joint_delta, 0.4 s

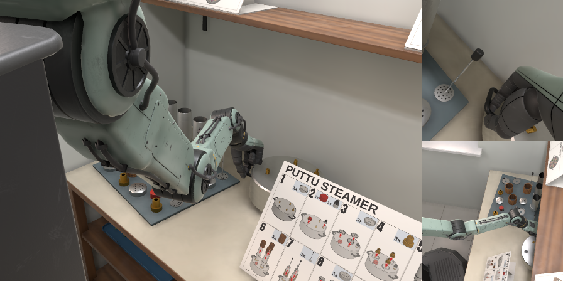R joints 1 36 52 -21 -55 24, 804 -61 79, -3 -11 -99, 94 -35 1, 0, tips 19 46 147, 22 69 150, 8 54 76, -14 51 68. Torso joints 786. Base. Camera -189 -201 752, 84 22 -49, 27 -96 3

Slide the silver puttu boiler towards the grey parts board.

R497457570557492406500t505519493i504476490m500500501r500500500 B500500500
